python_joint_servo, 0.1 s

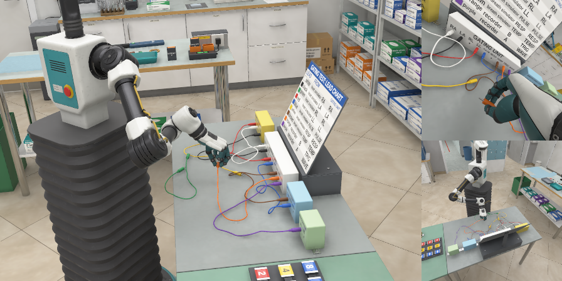R joints -45 45 135 -8 -80 92, 229 -398 87, 1 0 -100, 57 -82 0, 7, tips 15 36 124, 23 58 125, 7 58 124, -10 42 56, -22 42 51. Torso joints 451. Base. Camera -1040 -1377 969, 70 56 -44, 60 -80 -6
arm.servo_j([-0.791, 0.783, 2.354, -0.133, -1.396, 1.605])
arm.gripper.move(0.007)
arm.move_thumb(0.015, 0.036, 0.124)
arm.move_index(0.023, 0.058, 0.125)
arm.move_middle(0.007, 0.058, 0.124)
arm.move_ring(-0.010, 0.042, 0.056)
arm.move_little(-0.022, 0.042, 0.051)
torso.move(0.451)
base.move(0.000, 0.000, 0.000)

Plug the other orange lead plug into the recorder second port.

arm.servo_j([-0.838, 0.854, 2.362, -0.115, -1.397, 1.691])
arm.gripper.move(0.000)
arm.move_thumb(0.017, 0.057, 0.116)
arm.move_index(0.022, 0.048, 0.121)
arm.move_middle(0.006, 0.049, 0.120)
arm.move_ring(-0.011, 0.042, 0.057)
arm.move_little(-0.021, 0.041, 0.051)
